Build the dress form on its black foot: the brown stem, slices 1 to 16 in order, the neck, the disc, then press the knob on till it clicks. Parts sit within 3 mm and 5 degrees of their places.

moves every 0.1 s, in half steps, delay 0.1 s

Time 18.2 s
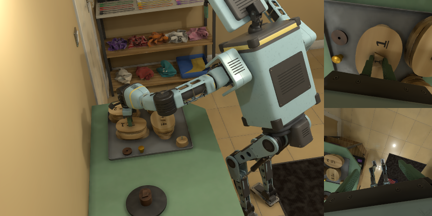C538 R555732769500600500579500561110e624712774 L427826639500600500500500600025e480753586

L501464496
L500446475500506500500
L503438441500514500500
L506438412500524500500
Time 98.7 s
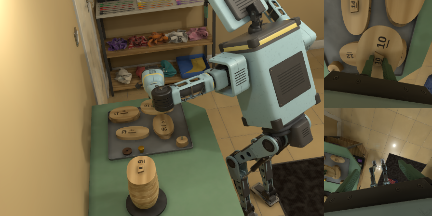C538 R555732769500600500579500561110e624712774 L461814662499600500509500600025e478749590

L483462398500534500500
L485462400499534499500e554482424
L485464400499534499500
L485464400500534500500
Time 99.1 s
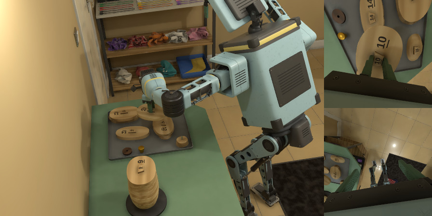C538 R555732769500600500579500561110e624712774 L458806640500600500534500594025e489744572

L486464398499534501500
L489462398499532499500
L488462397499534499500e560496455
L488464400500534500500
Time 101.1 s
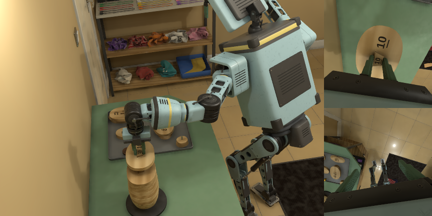C538 R555732769500600500579500561110e624712774 L452776527501600501600499507025e525734548

L500526458
L500512483
hold
L499500501
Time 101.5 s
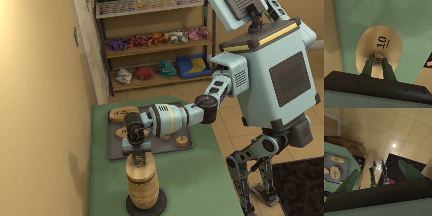C538 R555732769500600500579500561110e624712774 L452780519500600500600500506025e523735549

hold
L499504501
L499508501499500499500
L499512501
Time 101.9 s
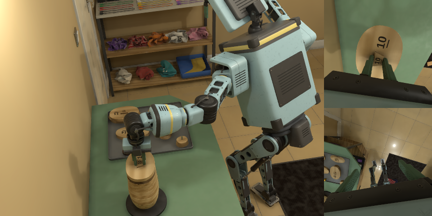C538 R555732769500600500579500561110e624712774 L452781520500600500600500506025e523736549

L499514501
L500516500
L500514500
L500512500
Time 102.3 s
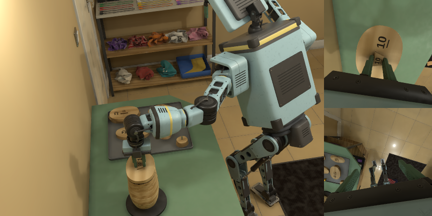C538 R555732769500600500579500561110e624712774 L452784520501600499600499506025e523737549

hold
hold
hold
L500504500500500500517
hold
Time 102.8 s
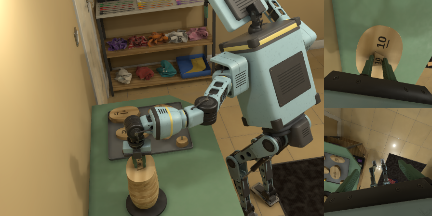C538 R555732769500600500579500561110e624712774 L452785520501600499600499506025e523737549

hold
hold
L499486507
L494462520
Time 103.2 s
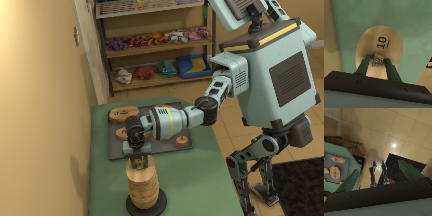C538 R555732769500600500579500561110e624712774 L452785520501600499600499506042e523738549

L489456548500496500500
L481470583500490500500
L476486603500484500500
L474496610501476499500
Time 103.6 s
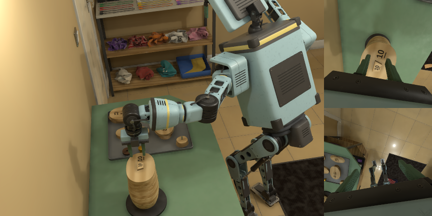C538 R555732769500600500579500561110e624712774 L449778533500600499599500511042e523735549

L474500613501470499500
L474504610500466500500
L473504612500464500500
L473506612501462499500
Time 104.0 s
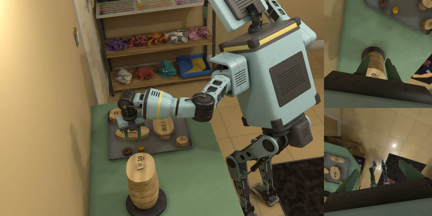C538 R555732769500600500579500561110e624712774 L443778556500600499594500533042e520734551

L474510610503462500500e456510521
L474512610501464501500e452514525
L474514610500464500500
L476520609500464500500
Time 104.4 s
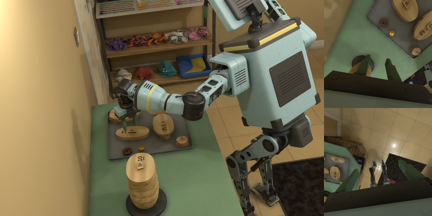C538 R555732769500600500579500561110e624712774 L437780580500600499582500557042e510735555

L474524610501464501500
L476528609501462501500
L476532606500462500500
L476538606500464500500
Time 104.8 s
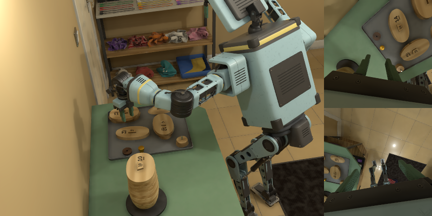C538 R555732769500600500579500561110e624712774 L431785604500600499564500577042e499737563

L476542603500464500500
L477546602501464501500
L476548600501464501500
L477548599500464500500
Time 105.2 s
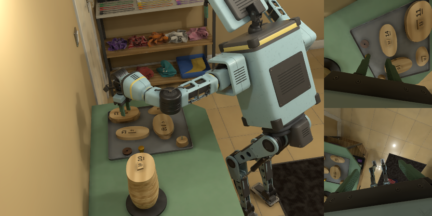C538 R555732769500600500579500561110e624712774 L426795626500600499541501591042e487742576

L477550599500464500500
L477554599501464501500
L476554598501464501500e466526582
L477554596500464500500
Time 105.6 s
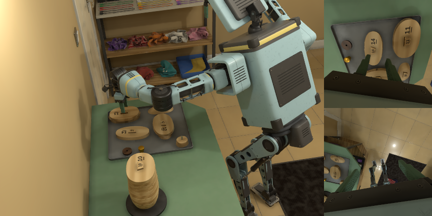C538 R555732769500600500579500561110e624712774 L421806647501600500515500599042e477750592

L477554596500466503500
L480562593500472503500
L479566586501480501500
L481576578500488500500
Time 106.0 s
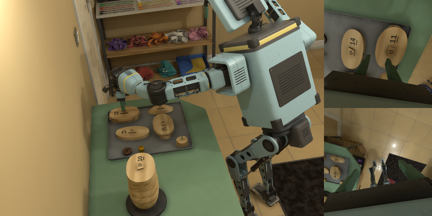C538 R555732769500600500579500561110e624712774 L416819667500600499492501600042e472756612

L486576557500494500500
L493568530
L496546507
L500522500
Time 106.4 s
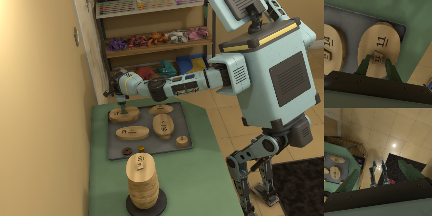C538 R555732769500600500579500561110e624712774 L414834677501600499487501599042e472764629

hold
hold
hold
L499500499500500500460
L499500499500500500460
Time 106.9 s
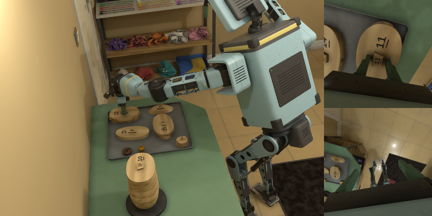C538 R555732769500600500579500561110e624712774 L414835677500600499488501599042e472765630

L500500500500500500462
hold
hold
hold
hold
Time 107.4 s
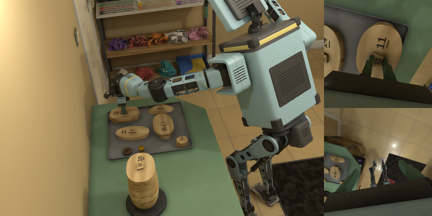C538 R555732769500600500579500561110e624712774 L413835677500600499488501599025e472765630

L500498500
L500484500
L500464497
L504444479
L511434446500504500500e496462422
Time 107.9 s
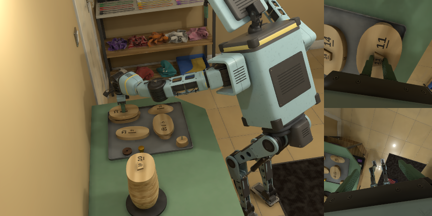C538 R555732769500600500579500561110e624712774 L414830677500600499488501599025e472764629

L519434419500512500500
L523442407500520500500
L524452402499528499500
L523454401500532497500
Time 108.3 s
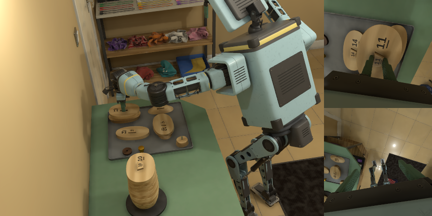C538 R555732769500600500579500561110e624712774 L418817660499600499498501600025e472756609

L523456398500534497500
L524454397500536500500
L524456397500538500500
L524456400500536500500
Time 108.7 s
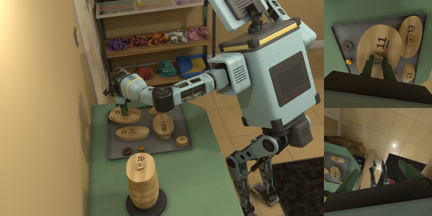C538 R555732769500600500579500561110e624712774 L423807638499600499524501597025e479749589

L523456398499536499500
L523456398499536499500e550470434
L523456398500536500500
L523456398501536499500
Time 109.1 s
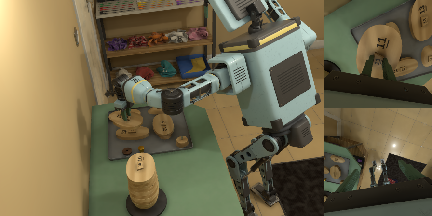C538 R555732769500600500579500561110e624712774 L428798617499600500549501587025e489741573

L524458400499536499500
L523458401499536499500
L524456400500536500500e552484459
L523456398500536500500e551490463
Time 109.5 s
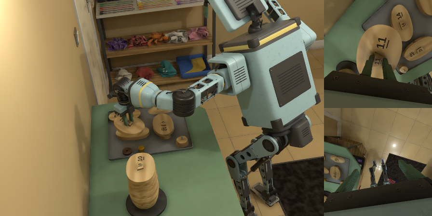C538 R555732769500600500579500561110e624712774 L433789595500600500571500571025e501735562

L523456398500536500500
L523458398500536500500
L524460397500536500500
L524462397500536500500
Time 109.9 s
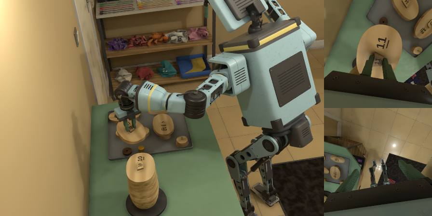C538 R555732769500600500579500561110e624712774 L439780573500600500587500549025e512733555

L524466397499536501500
L526470395497536500500
L526476393499534499500
L523484393500532500500
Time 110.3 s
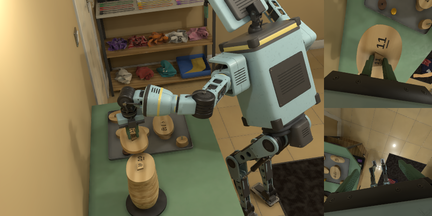C538 R555732769500600500579500561110e624712774 L444773551500600500597500525025e520730551

L523492393499526501500
L524502394499520501500
L523514404500512500500
L516526428499506499500
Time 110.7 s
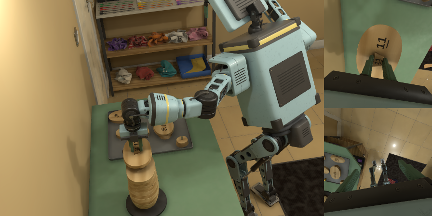C538 R555732769500600500579500561110e624712774 L450772528500600501600500507025e523730550

L509526458
L503514483
hold
hold
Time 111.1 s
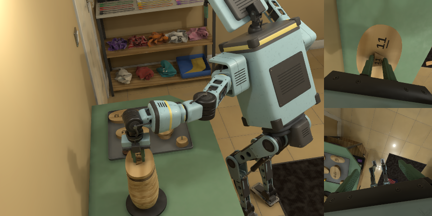C538 R555732769500600500579500561110e624712774 L452776520501600500600499506025e522732550

L501504501
L501510501499502501500
L500512503
L500514503
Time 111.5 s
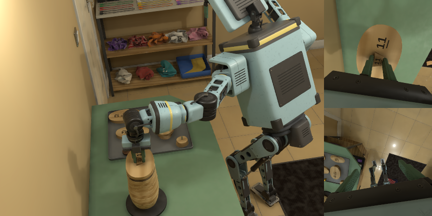C538 R555732769500600500579500561110e624712774 L452777520500600499600500505025e523732550

L500514500
L501516499
hold
L500514497
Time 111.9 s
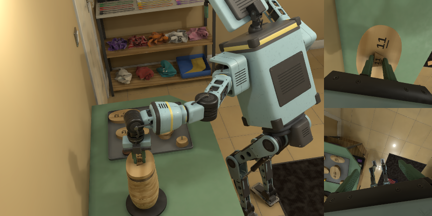C538 R555732769500600500579500561110e624712774 L452779520500600499600500505025e523733549

hold
hold
L499500499
L499488499503500500500
L500484497508498500500
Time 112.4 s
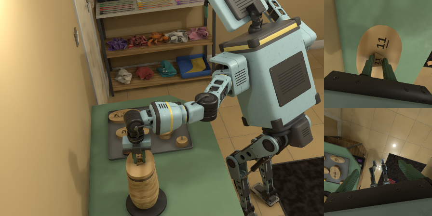C538 R555732769500600500579500561110e624712774 L452778520500600499600500505025e523733549

L503484497514498500500
hold
L497498500503500500500
hold
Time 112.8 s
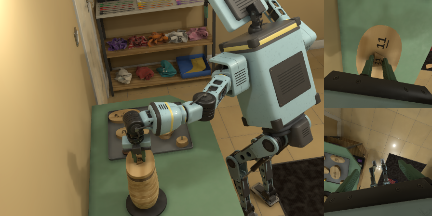C538 R555732769500600500579500561110e624712774 L452776520500600506600500506025e521733550

hold
L503502500
L503508500
L500512500
